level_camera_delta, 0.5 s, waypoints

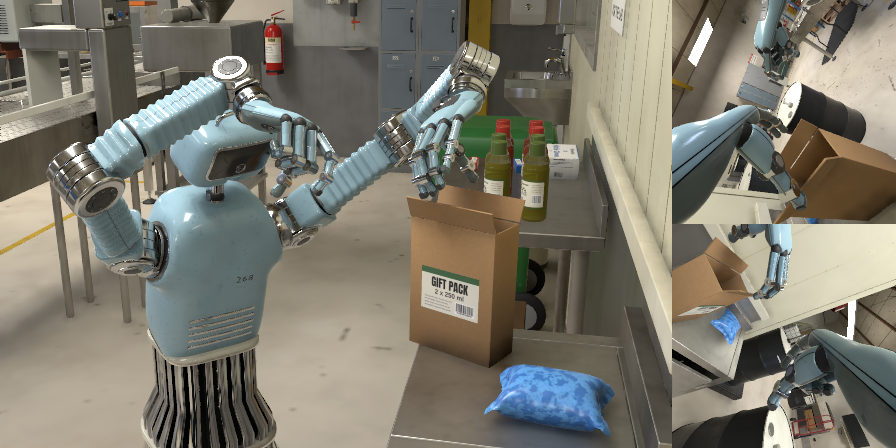R -62 316 1186, -15 85 -50, 82 -18 -55, 33, tips 18 49 128, 16 128 128, 7 69 80, -10 63 72, -21 61 62. L 182 332 1267, 30 90 -30, 65 4 76, 108, tips 16 -23 126, 25 -155 127, 7 -155 127, -11 -156 122, -28 -156 103. Camera 618, 0 30 95, 100 1 0

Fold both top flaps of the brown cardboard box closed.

R500500500t499500500i500500500m500500501r500500500l500500500 L499527501500501500500
